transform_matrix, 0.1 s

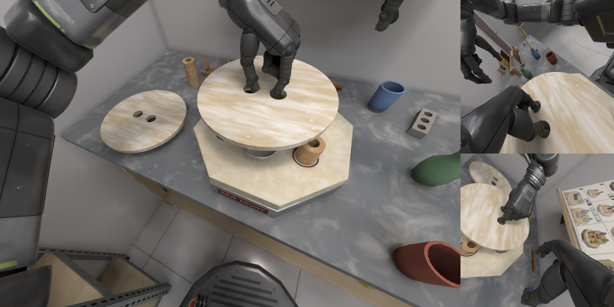R 535 -178 259, 18 -18 -97, 70 71 0, 83, tips 15 -3 124, 24 96 126, 7 96 126, -10 40 66, -21 39 60. L 523 15 166, 0 1 -100, 26 97 0, 7, tips 16 -32 124, 15 -63 125, 7 -45 64, -10 -43 57, -22 -42 51. Base. Camera 254 16 357, 54 16 -83, 18 -98 -7
right matrix: -0.689 0.701 0.184 0.535 0.678 0.713 -0.178 -0.178 -0.256 0.002 -0.967 0.259; gripper: 0.083; thumb: 0.015 -0.003 0.124; index: 0.024 0.096 0.126; middle: 0.007 0.096 0.126; ring: -0.010 0.040 0.066; little: -0.021 0.039 0.060
left matrix: -0.966 0.257 -0.001 0.523 0.257 0.966 0.005 0.015 0.002 0.005 -1.000 0.166; gripper: 0.007; thumb: 0.016 -0.032 0.124; index: 0.015 -0.063 0.125; middle: 0.007 -0.045 0.064; ring: -0.010 -0.043 0.057; little: -0.022 -0.042 0.051
base: 0.000 0.000 0.000

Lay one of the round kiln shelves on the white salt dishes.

right matrix: -0.689 0.701 0.185 0.536 0.678 0.713 -0.178 -0.178 -0.256 0.003 -0.967 0.259; thumb: 0.015 -0.002 0.124; index: 0.024 0.095 0.126; middle: 0.006 0.095 0.126
left matrix: -0.967 0.255 0.001 0.521 0.255 0.967 -0.001 -0.009 -0.001 -0.001 -1.000 0.163; gripper: 0.000; thumb: 0.019 -0.064 0.110; index: 0.021 -0.035 0.112; little: -0.021 -0.042 0.051
